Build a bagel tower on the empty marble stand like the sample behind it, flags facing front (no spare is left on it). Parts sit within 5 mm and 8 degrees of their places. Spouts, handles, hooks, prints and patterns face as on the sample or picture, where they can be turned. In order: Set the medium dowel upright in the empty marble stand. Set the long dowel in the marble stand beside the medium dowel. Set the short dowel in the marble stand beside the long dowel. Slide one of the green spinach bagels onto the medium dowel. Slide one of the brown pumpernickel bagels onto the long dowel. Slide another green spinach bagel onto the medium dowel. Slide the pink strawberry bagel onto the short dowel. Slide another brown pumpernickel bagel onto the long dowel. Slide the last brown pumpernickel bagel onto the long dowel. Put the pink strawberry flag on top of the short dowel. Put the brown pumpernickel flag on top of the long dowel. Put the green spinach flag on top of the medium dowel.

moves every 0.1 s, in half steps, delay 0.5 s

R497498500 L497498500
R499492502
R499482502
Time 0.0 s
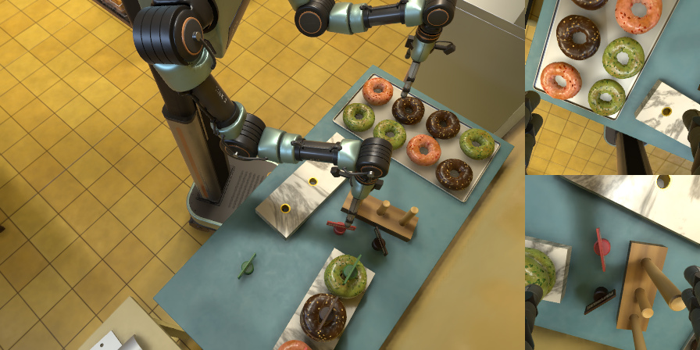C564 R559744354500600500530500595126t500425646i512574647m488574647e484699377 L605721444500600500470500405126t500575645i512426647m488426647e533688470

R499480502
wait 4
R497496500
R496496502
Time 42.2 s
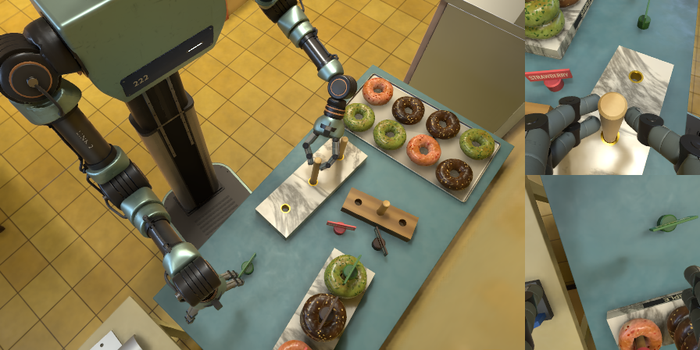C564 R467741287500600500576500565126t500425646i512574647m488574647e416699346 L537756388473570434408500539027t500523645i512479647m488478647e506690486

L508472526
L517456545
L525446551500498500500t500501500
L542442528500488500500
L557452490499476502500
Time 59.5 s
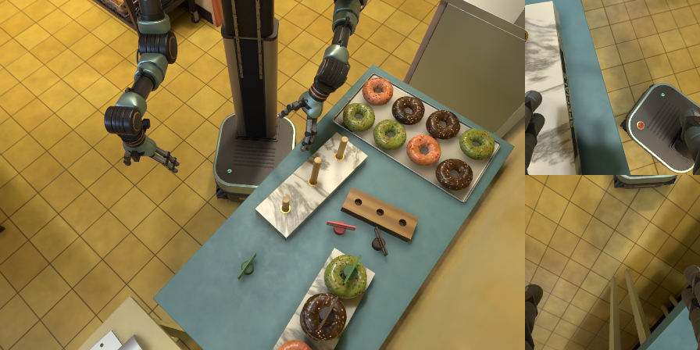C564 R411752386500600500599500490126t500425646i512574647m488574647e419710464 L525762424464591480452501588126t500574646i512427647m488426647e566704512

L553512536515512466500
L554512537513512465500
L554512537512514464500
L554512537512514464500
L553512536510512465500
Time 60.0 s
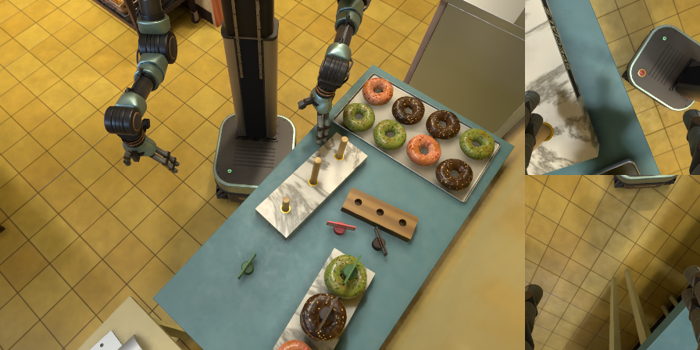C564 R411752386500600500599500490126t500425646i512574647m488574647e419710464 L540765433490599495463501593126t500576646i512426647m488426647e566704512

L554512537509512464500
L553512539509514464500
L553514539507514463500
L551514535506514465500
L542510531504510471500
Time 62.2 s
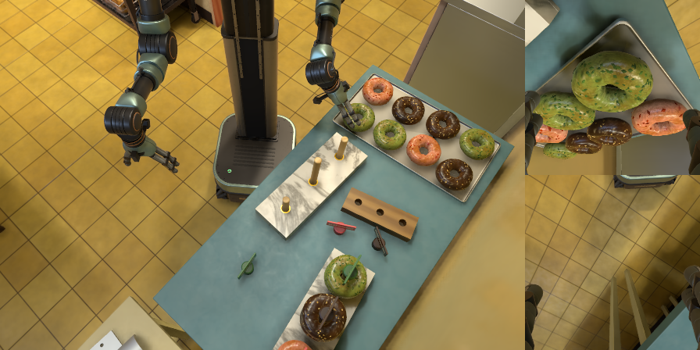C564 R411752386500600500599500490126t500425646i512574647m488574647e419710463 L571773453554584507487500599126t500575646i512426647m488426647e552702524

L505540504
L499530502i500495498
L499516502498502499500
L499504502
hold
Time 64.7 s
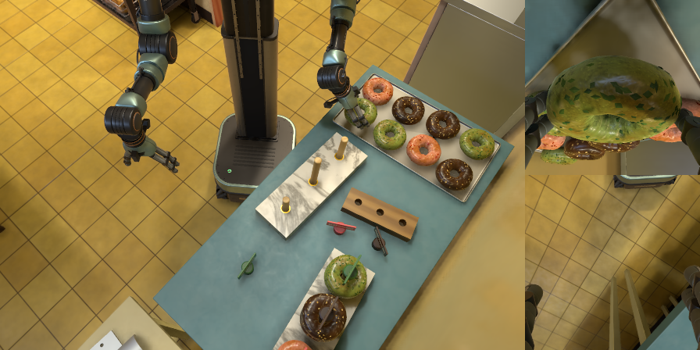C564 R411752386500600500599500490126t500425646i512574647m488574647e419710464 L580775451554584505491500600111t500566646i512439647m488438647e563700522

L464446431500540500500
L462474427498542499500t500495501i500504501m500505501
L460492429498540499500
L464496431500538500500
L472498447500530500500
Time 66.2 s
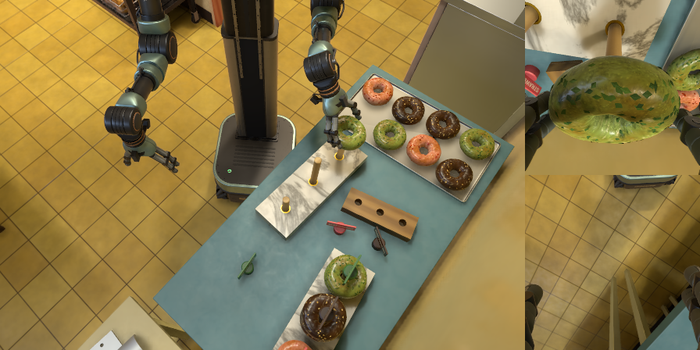C564 R411752386500600500599500490126t500425646i512574647m488574647e419710464 L560747412543584467560500580108t500565646i512440647m488439647e547710509

L500566503
L499574504
L499576504
L500566503
L500552500
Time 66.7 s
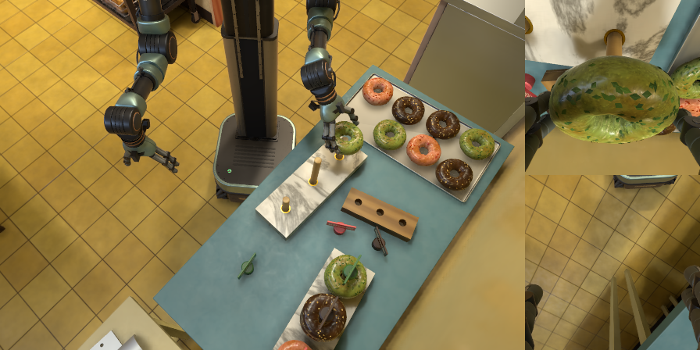C564 R411752386500600500599500490126t500425646i512574647m488574647e419710464 L560758412544583467561499579108t500564646i512440647m488439647e543710510

L499536502
L499522502500500500500
L500510503i500502500
hold
Lm500504500
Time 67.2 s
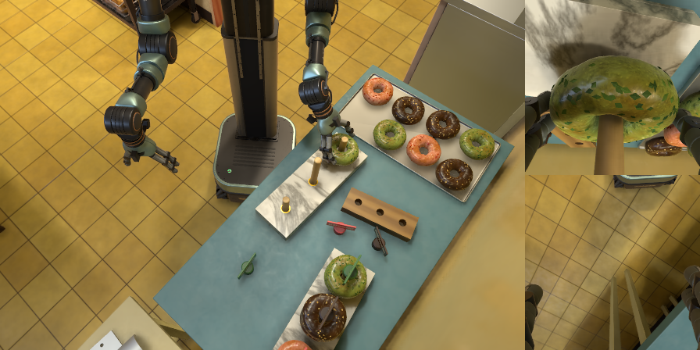C564 R411752386500600500599500490126t500425646i512574647m488574647e419710464 L560777412545583467561499579107t500564646i512440647m488440647e542711509

hold
Lm500503500
Lt500499500i500501500m500501500
Lt500501500i500499500m500499500
Lt500503500i500497500m500497501
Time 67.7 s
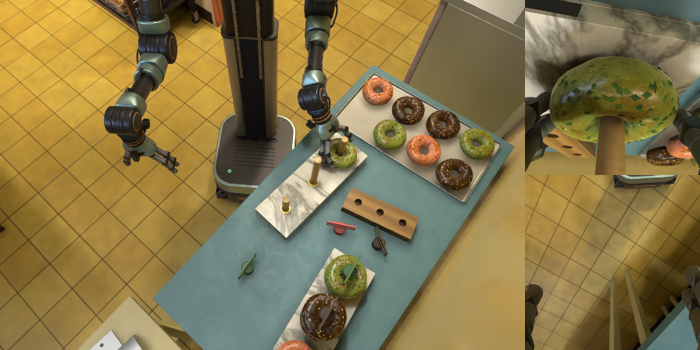C564 R411752386500600500599500490126t500425646i512574647m488574647e419710464 L560781412545583467561499579107t500564646i512441647m488440647e542711508

Lt500504500i500496500m500496501
Lt500504500i500495500m500496500
Lt500505500i500492500m500494500
hold
Lm500496500
hold
Li500499500
Lm500499499
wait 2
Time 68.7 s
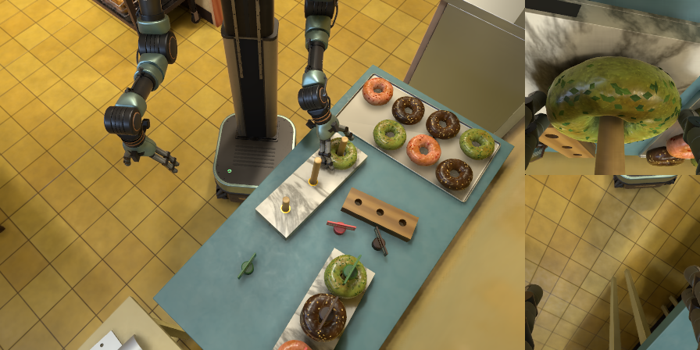C564 R411752386500600500599500490126t500425646i512574647m488574647e419710464 L560781412545583467561499579125t500572646i512430647m488430647e542711508

L495482506t500503500i500497500m500496500
L489462512
L486434519500498500500
L489414525500494500500
L510402530500488500500
L532402534500484500500
L555410540500476500500
L570430546500470500500
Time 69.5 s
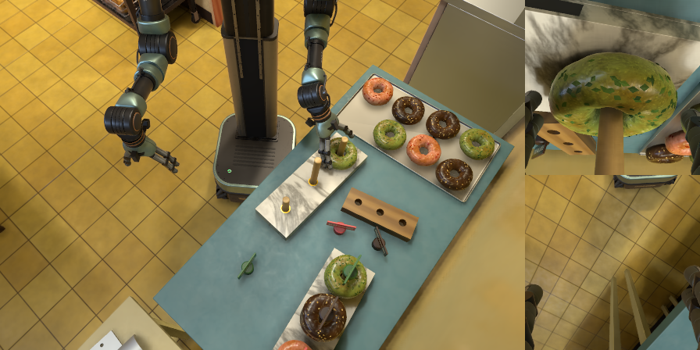C564 R411752386500600500599500490126t500425646i512574647m488574647e419710464 L559776413545583467561499579126t500575646i512426647m488426646e540710511

L584464554500466500500
L589494561500462500500
L593520563500460500500
L589536561500462500500
L589544561500462500500
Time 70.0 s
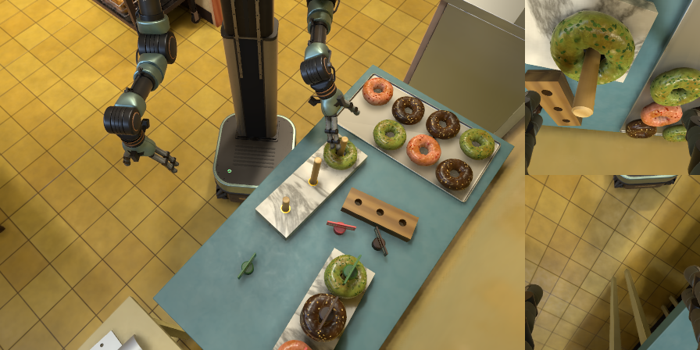C564 R411752386500600500599500490126t500425646i512574647m488574647e419710464 L565753422548583473549500587126t500575646i512426647m488426647e554706516

L586546558500462500500
L586546558499462502500
L585546560499462502500
L585546560500462500500
L577542554500466500500
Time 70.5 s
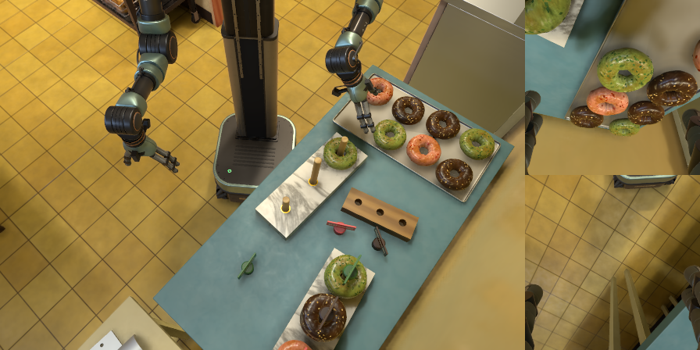C564 R411752386500600500599500490126t500425646i512574647m488574647e419710463 L590757439555583492516500599126t500575646i512426647m488426647e592686513

L564534544500472500500
L544522532499482502500
L520510517499490502500
hold
hold
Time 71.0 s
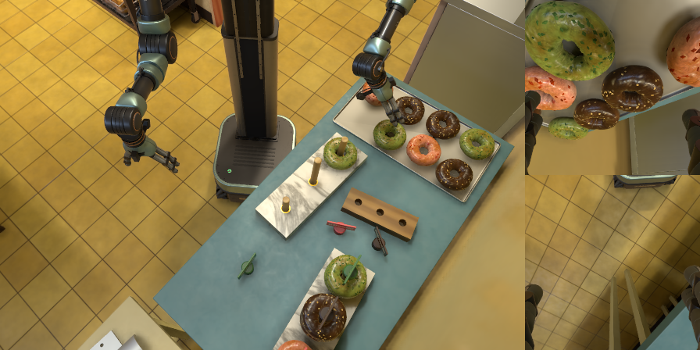C564 R411752386500600500599500490126t500425646i512574647m488574647e419710463 L610768452554583508486500599126t500575646i512426647m488426647e605671506

hold
hold
hold
hold
hold
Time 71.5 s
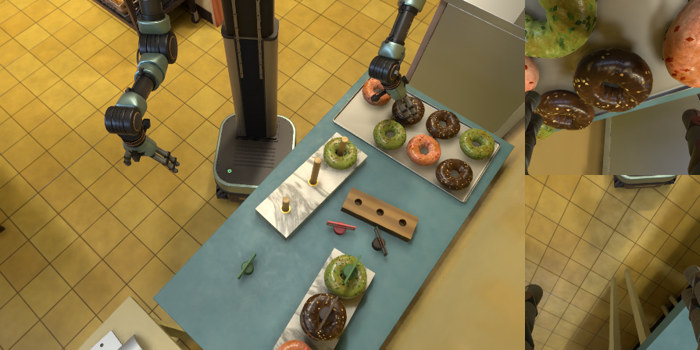C564 R411752386500600500599500490126t500425646i512574647m488574647e419710463 L618772458552584514474500597126t500575646i512426647m488426647e607669504

L511508505t500498500i500502500m500502500
L525520511t500495501i500504501m500504501
L541534515t500499500i500501500m500501500
L545544516501500498500t500497501i500502501m500503501
L535550513t500501500i500500499m500501500
L517550507t500497501i500502501m500503501
L505542504
L499530502t500502498i500498499m500498499
L499514502t500503498i500498499
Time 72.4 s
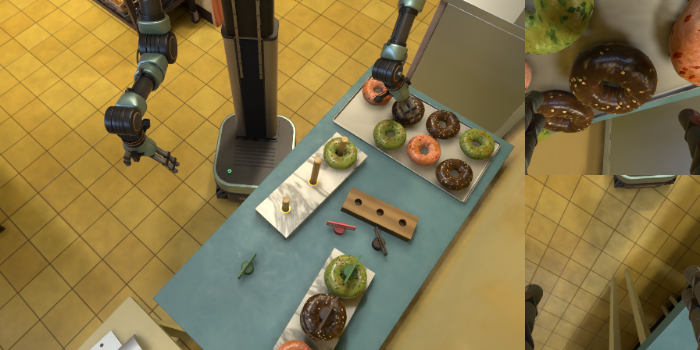C564 R411752386500600500599500490126t500425646i512574647m488574647e419710463 L624778459553584514474500597126t500572647i512429647m488428647e604673506

hold
hold
hold
Lt500494500i500504500m500505500
hold
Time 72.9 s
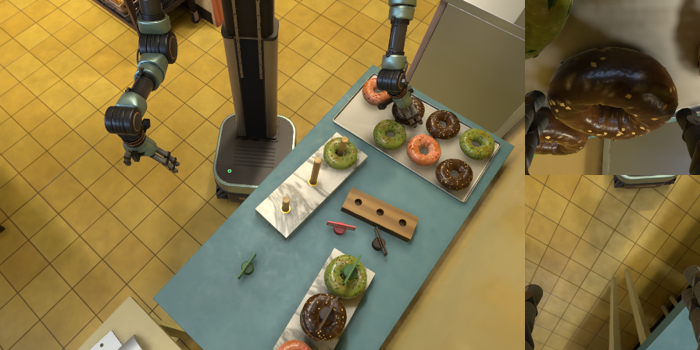C564 R411752386500600500599500490126t500425646i512574647m488574647e419710463 L628789460553584515474500597125t500571646i512429647m488430647e597683508

Lt500495500i500504500m500505500
Lt500497500i500504500m500504500
Lt500498500m500504500
Lt500498500i500504500m500504500
Lt500497500m500504500
Lt500502500i500500499m500499500
Lt500498501i500501500m500502500
Lt500496502i500502501m500503501
L499486502t500494501i500503501m500505501
L499468502i500504501
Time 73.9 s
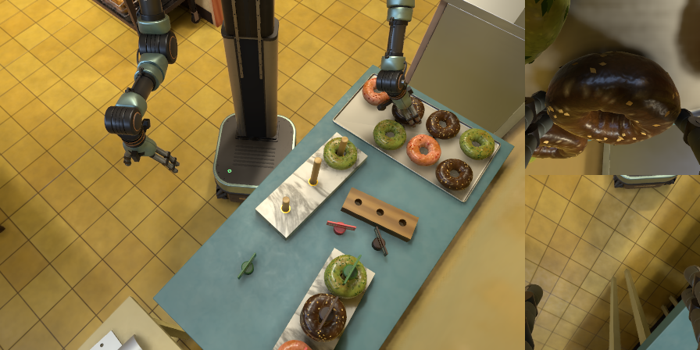C564 R411752386500600500599500490126t500425646i512574647m488574647e419710463 L628789461553584514474500597113t500567645i512436647m488436647e597683508

L496446499498502499500
L491430496498504499500
L471426482500514500500
L444438464502528501500
L423448449500538500500
L420450444500540500500
L420450444500540500500
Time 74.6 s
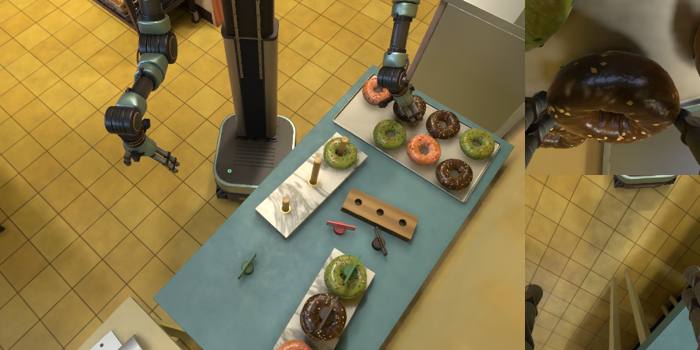C564 R411752386500600500599500490126t500425646i512574647m488574647e419710463 L628782460553583513475500597110t500564646i512437647m488438647e604673506

L423454446500540500500
L424456444498540499500
L424454444498542499500
L421454442500542500500
L423454443500542500500
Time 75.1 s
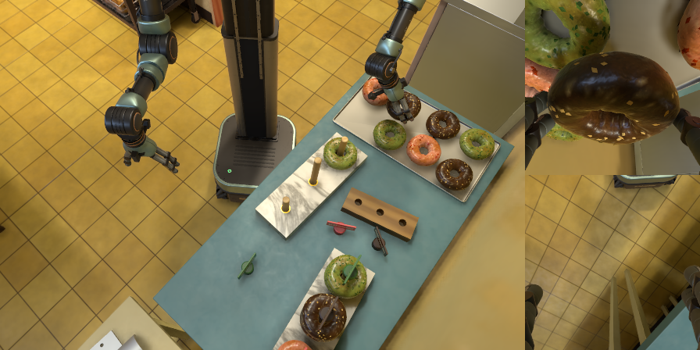C564 R411752386500600500599500490126t500425646i512574647m488574647e418710464 L613767448555584499503500600110t500564646i512437647m488438647e608667504

L423454443500540500500m500504500
L421454445500542500500
L423458443500542500500
L424460444498542499500t500496501
L423464443498542499500i500503500m500504501
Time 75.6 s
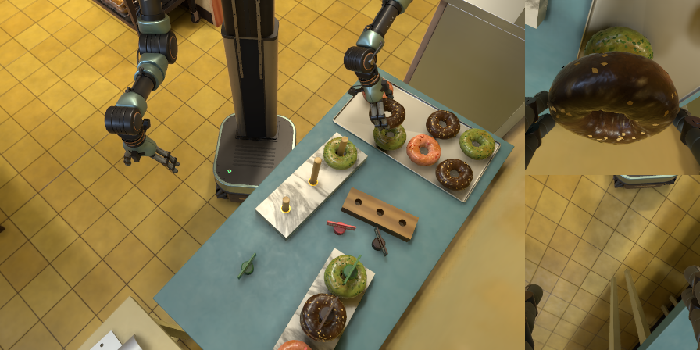C564 R411752386500600500599500490126t500425646i512574647m488574647e419710464 L593756433551584479538500593109t500564646i512438647m488438647e600678509

L423466443500542500500t500495501
L421468442500542500500
L424468442500542500500
L424472442499542502500
L424478442499542502500
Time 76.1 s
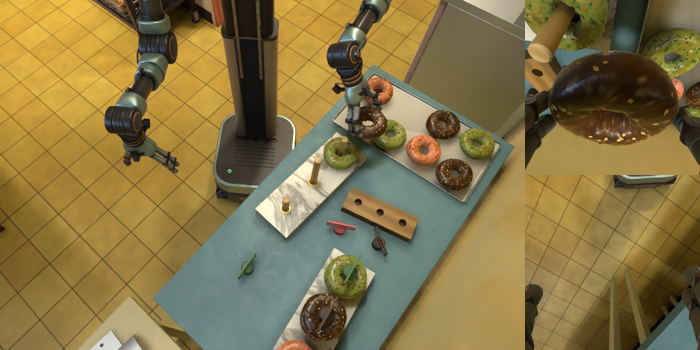C564 R411752386500600500599500490126t500425646i512574647m488574647e419710463 L573745418540584462568500573108t500564646i512438647m488439647e582695511

L424488444498542499500
L426494446498542499500
L434496452500536500500
L452496465500526500500
L471498479500518500500
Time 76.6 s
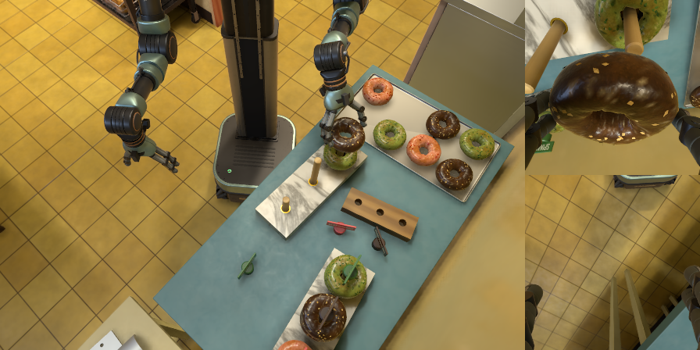C564 R411752386500600500599500490126t500425646i512574647m488574647e419710464 L554738402523584451590500544107t500563646i512439647m488439647e557710504

L489498492
hold
hold
Lt500496500m500505500
hold
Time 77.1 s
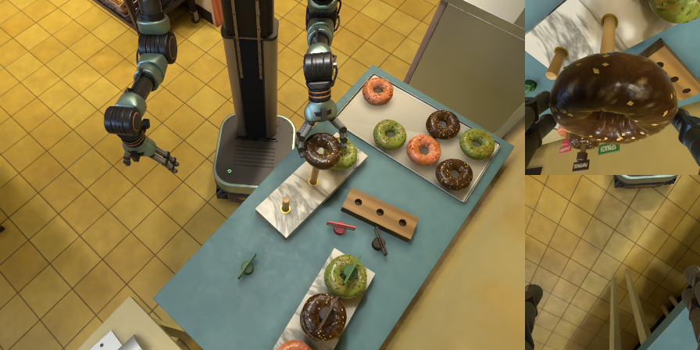C564 R411752386500600500599500490126t500425646i512574647m488574647e419710464 L537737389508584446599500515107t500563646i512439647m488439647e541714496

hold
L500498503t500495500i500503500m500505501
L502498504
Lt500495501
hold
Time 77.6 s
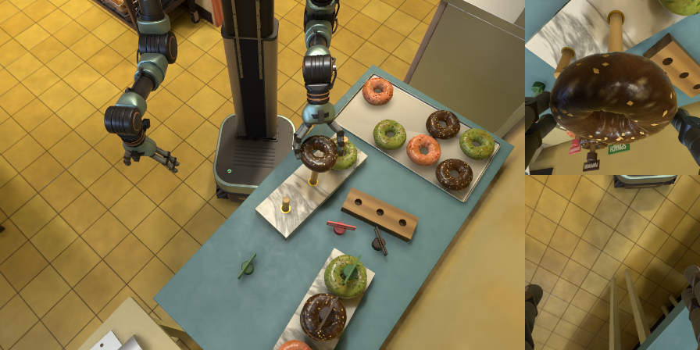C564 R411752386500600500599500490126t500425646i512574647m488574647e419710464 L537737389507584446599500513106t500562646i512439647m488440647e541714495

hold
L500518500
L500538500
L502552501501500498500
L500556503
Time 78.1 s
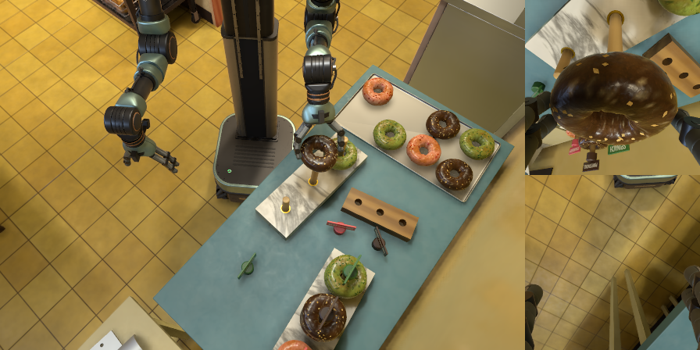C564 R411752386500600500599500490126t500425646i512574647m488574647e419710464 L537737389507584446599500513105t500562645i512440647m488440647e541714495

L499562502
L499570502
L500576503
L500578503
L500580503
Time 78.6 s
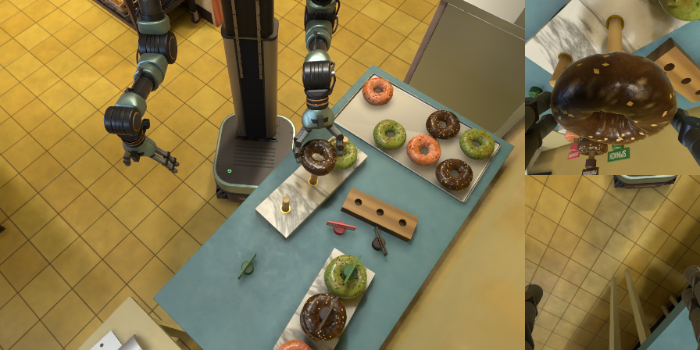C564 R411752386500600500599500490126t500425646i512574647m488574647e419710464 L537746388508584446599499513105t500562646i512440647m488440647e541714497

L499578502
L499570502
L499556502
L499540504
L499524504
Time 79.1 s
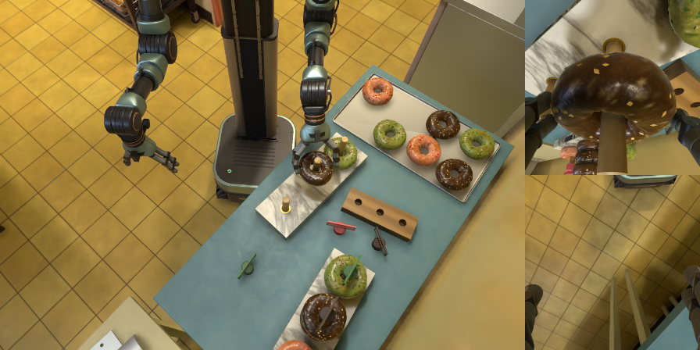C564 R411752386500600500599500490126t500425646i512574647m488574647e419710464 L537765388508584446599499513105t500562646i512440647m488440647e541714499

L500510503
hold
hold
hold
Lt500498500i500501500m500503500
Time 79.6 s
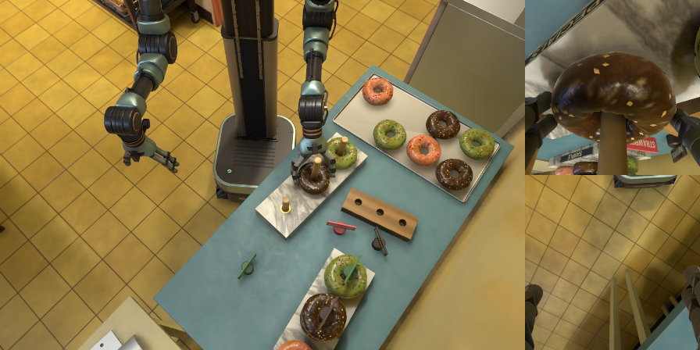C564 R411752386500600500599500490126t500425646i512574647m488574647e419710464 L537780388508584446599499513104t500561646i512440647m488440647e540714497

Lt500501500i500499500m500500501
Lt500502500i500498500m500498500
Lt500503500i500497500m500497500
Lt500504500i500496500m500496500
Lt500507500i500492500m500492500
Lt500507500i500492500m500493500
Li500495500m500495500
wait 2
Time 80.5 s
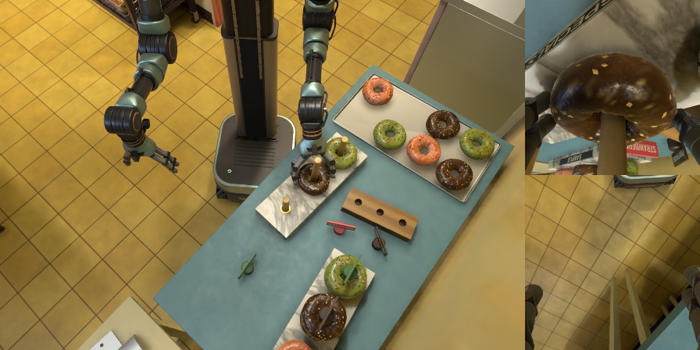C564 R411752386500600500599500490126t500425646i512574647m488574647e419710464 L537781388508584446599499513111t500565646i512437647m488437647e540714497

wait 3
L500484507t500503500i500496500m500497500
L499464514
L499440524500498500500
L502420531500496500500
L512406534500492500500
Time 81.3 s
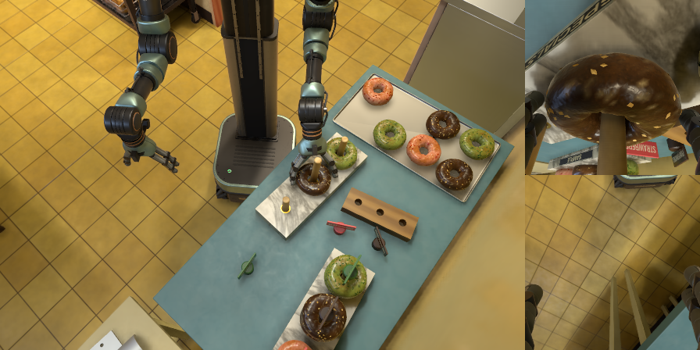C564 R411752386500600500599500490126t500425646i512574647m488574647e419710464 L537781388508584446599499513126t500572646i512429647m488429647e540714497

L525398533500486500500
L535398530500482500500
L540404530500480500500
L552426538500476500500
L565448550500468500500
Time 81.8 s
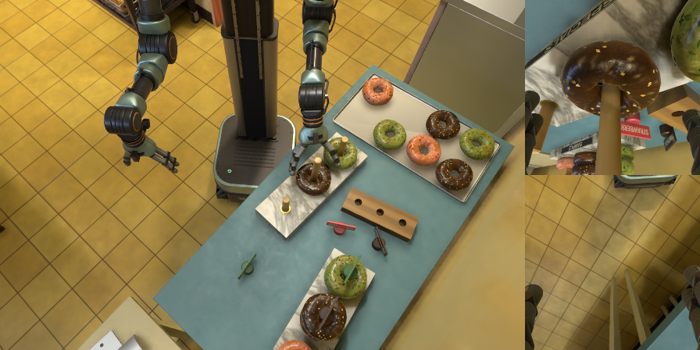C564 R411752386500600500599500490126t500425646i512574647m488574647e419710464 L538766394509584446599499516126t500575646i512425647m488426647e540712505

L573480556500464500500
L576500558500462500500
L578512560500462500500
L576516558500460500500
L575518557500460500500
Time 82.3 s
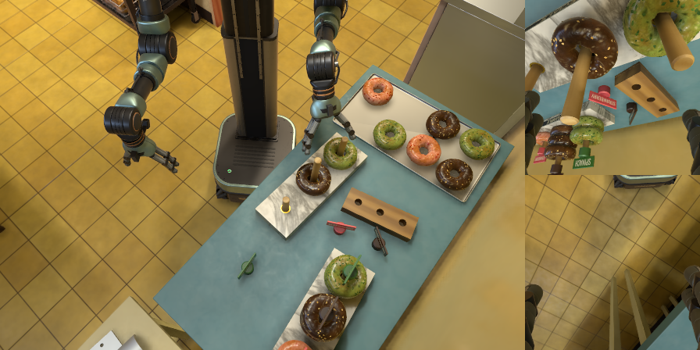C564 R411752386500600500599500490126t500425646i512574647m488574647e419710464 L550744404520584449593500536126t500575646i512425647m488426647e555708510

L575518557500462500500
L575524557500462500500
L575536557500462500500
L570556554500464500500
L561570549500468500500
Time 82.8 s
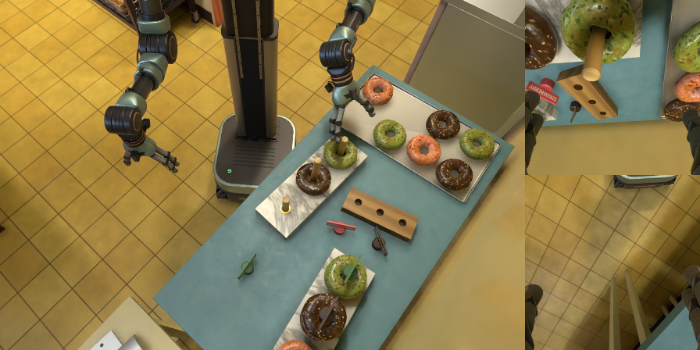C564 R411752386500600500599500490126t500425646i512574647m488574647e419710463 L570747418535584459576500565126t500575646i512425647m488426647e582693515

L554576545500470500500
L549574541500472500500
L538558530498480499500
L526542522498486499500
L512520514
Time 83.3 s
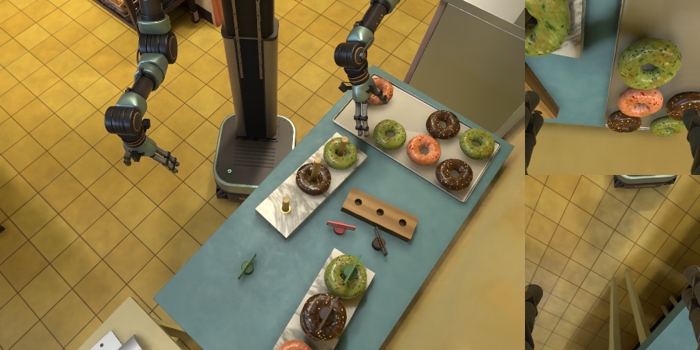C564 R411752386500600500599500490126t500425646i512574647m488574647e419710463 L588759432546584471553500585126t500575646i512426647m488426647e596680514

hold
hold
hold
L499498502
L502500501t500499500i500501500
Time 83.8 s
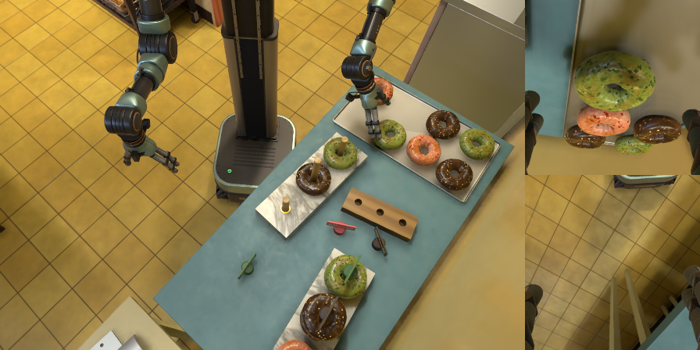C564 R411752386500600500599500490126t500425646i512574647m488574647e419710463 L597773439550584479538500592126t500575646i512426647m488426647e591684517

L514508495t500496501i500504501m500503501
L525518489t500498500i500502500m500502500
L537532483t500497501i500502501m500503501
L544544480t500501499i500499499m500499499
L535550486i500500499m500499499
L518548496
L504540501500500500500
